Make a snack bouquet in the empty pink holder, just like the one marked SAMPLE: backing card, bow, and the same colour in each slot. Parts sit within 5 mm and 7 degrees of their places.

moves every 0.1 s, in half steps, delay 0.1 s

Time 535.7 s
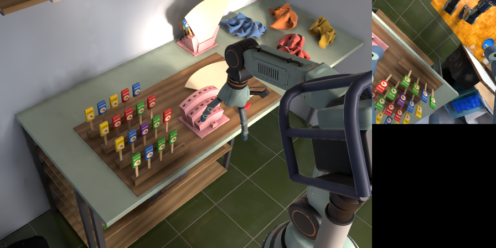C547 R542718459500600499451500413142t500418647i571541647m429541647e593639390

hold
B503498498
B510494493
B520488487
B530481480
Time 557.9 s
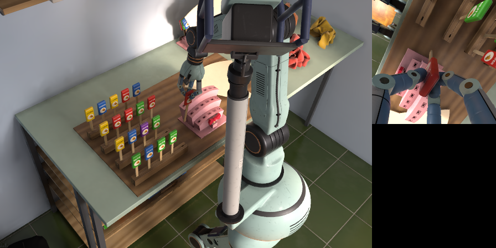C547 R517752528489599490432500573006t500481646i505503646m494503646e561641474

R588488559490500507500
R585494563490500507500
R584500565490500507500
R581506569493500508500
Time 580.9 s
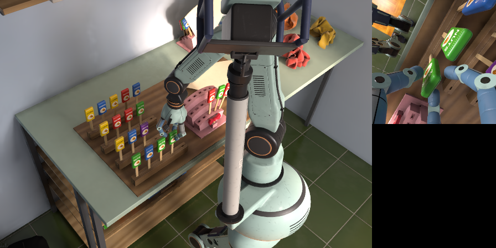C547 R498774491496600496431500573034t500475647i521513647m479512647e552643474

R497500503t500505500i496497500m505497500
R496498506
Rt500505500i496497500m505497500
Rt500505500i495497500m505497500
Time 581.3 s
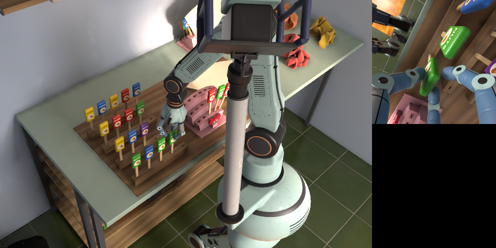C547 R498773491496600496431500572024t500480647i518510647m483510647e552643474

Rt500505500i495498500m505497500
Rt500500499i495498500m505497500
Rt500499500i495497500m505497500
Ri495497500m506497500
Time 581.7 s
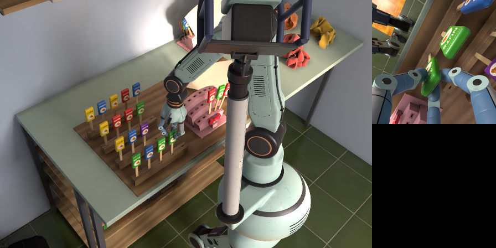C547 R498773491496600496431500572016t500480647i513507647m488507647e552643474

Ri495497500m506497499
Ri495497499m504498499
R500498500t500501499i494497499m500499499
R500482500t500502499i496498499m501498499
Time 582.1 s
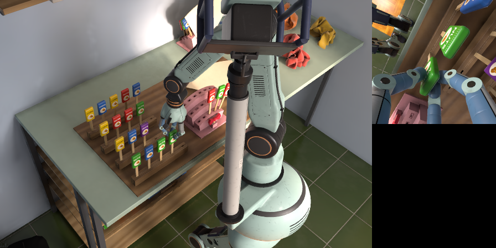C547 R498773491496600496431500572010t500479647i508505647m492505647e552643474

R501462502t500508497i493495496m508494495
R509442511t500514494i487491490m516491490
R520432526502500499500t500518492i482489486m520489486
R535446550503500497500m518489487
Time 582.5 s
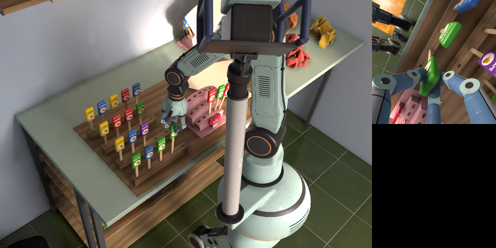C547 R500762494496600497431500572006t500481647i505504646m494504646e561640470

R549466575503500492500m518489487
R556480587505500491500
R557486588507500490500
R559488588509500490500
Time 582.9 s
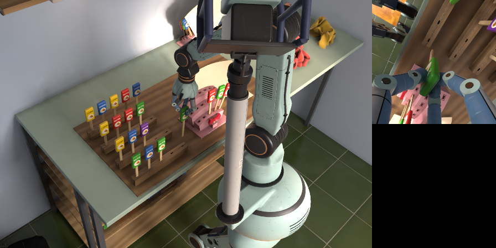C547 R511756511501600499431501572006t500482647i505504646m494504646e564640468

R559492588508500488500
R555498585507498490500
R551504576507498490500
R541510556
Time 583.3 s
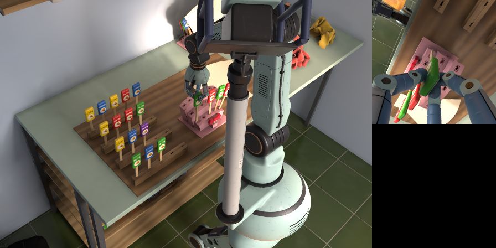C547 R523755529507600503431502572006t500482647i505504646m494504646e562641472

R527514536
R513512518
R503508507
hold
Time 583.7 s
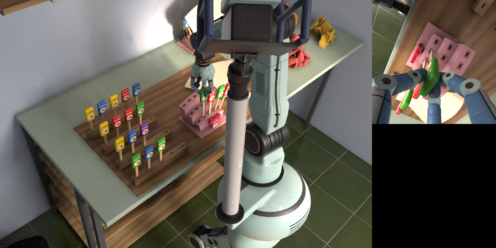C547 R527758534508600504431503572005t500482647i505504646m494504646e560641475

hold
hold
R504502500
R507502501
R505502502
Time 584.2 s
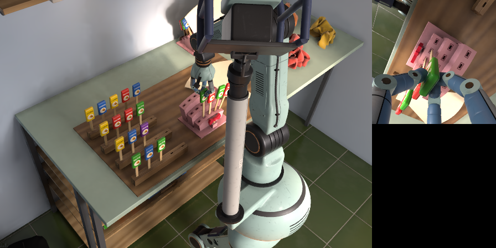C547 R527758534508600504431503572005t500482647i505504646m494504646e560641475

R503502503
R503506501
R501512502
R501518502
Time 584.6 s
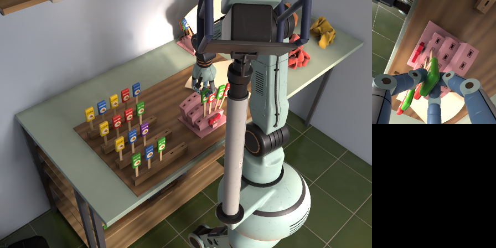C547 R528759535508600504431503572005t500482647i505504646m494504646e560641475

R500520500501500497500
R500522500
R500524500
R500524500502500499500
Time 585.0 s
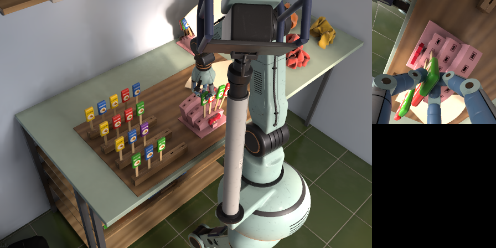C547 R528764535509599505431503572005t500482647i505504646m494504646e558642479

R500518500
R500510500
hold
hold
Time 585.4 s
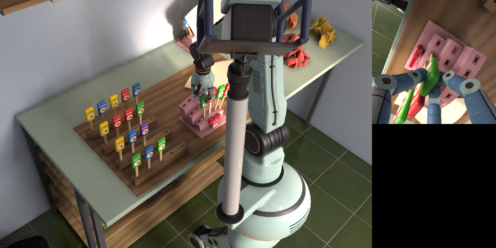C547 R528767535510599506431503572006t500481647i505504646m494504646e557643480

Rt500512495i487492491m514491491
Rt500504498i496497497m505497497
Rt500499500i501500500m499501500
Rt500497500i502501500m497501500
Rt500495500i504502500m496502500
Rt500489499i514507500m486507500
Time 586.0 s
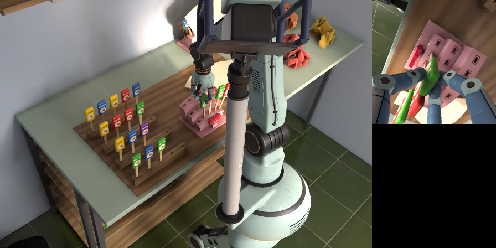C547 R528767535510599506431503572011t500478647i507505646m492505646e557643480

hold
Rt500498500
Rt500505500
R500498500i503501500
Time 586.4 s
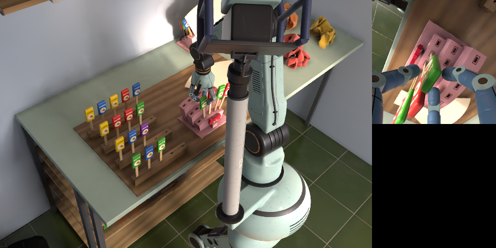C547 R528767535510599506431503572034t500471647i520512646m480512646e557643480

R500494500t500503500
R499484498
R494474496
R475464498
